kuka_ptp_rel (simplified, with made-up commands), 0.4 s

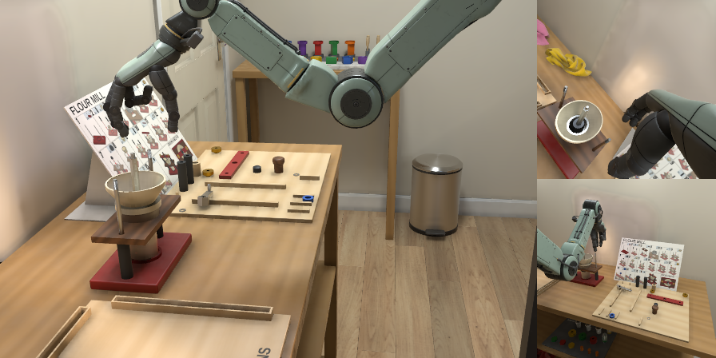R joints -45 37 93 5 -93 -9, 537 506 253, 2 -1 -100, 57 82 0, 75, tips 19 5 149, 30 97 150, 8 99 150, -14 48 79. Torso joints 741. Base. Camera -524 1048 582, 73 -58 -36, -63 -77 -3

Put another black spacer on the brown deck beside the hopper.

PTP_REL {A1 9.03, A2 -1.68, A3 -4.83, A4 5.65, A5 5.29, A6 -7.38}
GRIP(45.5)
SET_thumb({thumb_x 0.4, thumb_y 12.5, thumb_z -0.4})
SET_index({index_x 0.0, index_y -9.3, index_z 0.0})
SET_middle({middle_x 0.0, middle_y -13.0, middle_z 0.1})
